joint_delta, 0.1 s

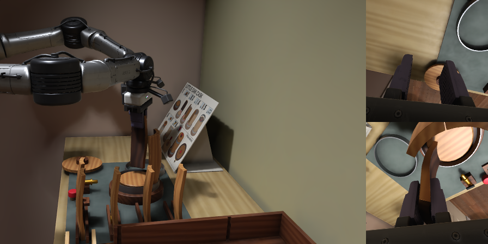R joints 94 31 -92 87 93 -83 87, 593 -128 229, 6 10 -99, -50 -86 -11, 13. L joints 105 19 -116 79 104 -80 55, 605 121 211, 0 14 -99, 0 -99 -14, 40. Torso joints 504. Base. Camera 446 -1243 548, 24 93 -27, 97 -23 6

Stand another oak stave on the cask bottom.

R498459491442490509608487 L497499499500498504501500 T504 B500500500
